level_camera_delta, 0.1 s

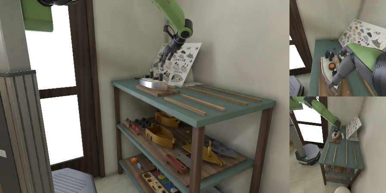R 90 89 1023, -44 90 9, 5 -7 100, 96, tips 16 -12 123, 23 104 125, 6 107 125, -10 40 66. Base. Camera 1050, 0 26 97, 100 1 0

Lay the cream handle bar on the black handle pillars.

R502493483496503509498t499509502i500496501m500496500r500500500
